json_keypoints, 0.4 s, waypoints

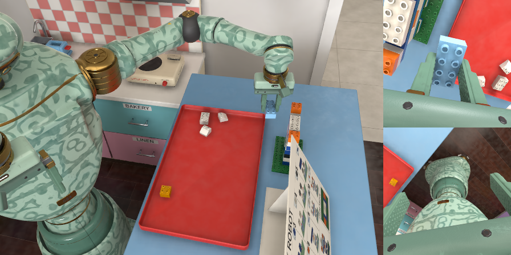R 404 -78 473, 0 0 -100, 0 -100 0, 110. L 372 628 205, 0 0 -100, -72 -70 0, 30. Base. Camera 828 -48 964, -54 42 -73, 66 75 -6
{"right": {"points": [403.5, -77.9, 593.4, 403.7, -13.0, 473.4, 403.8, -143.0, 473.4]}, "left": {"points": [371.9, 627.8, 324.6, 353.9, 609.9, 204.7, 389.9, 645.1, 204.6]}, "base": [0.0, 0.0, 0.000]}

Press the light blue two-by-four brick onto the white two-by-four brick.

{"right": {"points": [403.8, -77.9, 593.3, 403.9, -12.9, 473.3, 404.0, -142.9, 473.3]}, "left": {"points": [441.0, 657.8, 335.6, 425.4, 647.3, 215.4, 458.9, 669.8, 215.9]}, "base": [0.0, -0.1, 0.000]}
